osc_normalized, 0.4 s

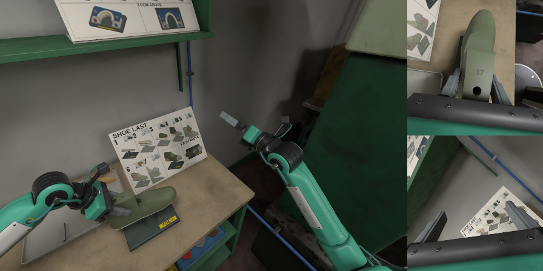R 607 -243 381, 91 40 7, 34 -67 -66, 110. L 506 155 178, 18 -52 -83, -94 -34 1, 50. Base. Head -14 37. Camera 138 -21 707, 77 -20 -61, -25 -97 0

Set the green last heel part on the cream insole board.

[0.000, 0.000, 0.000, 0.000, 0.000, 0.000, -1.00, -0.001, -0.004, -0.013, -0.003, 0.007, 0.001, -0.22, 0.000, 0.000, 0.000, 0.000, 0.000]
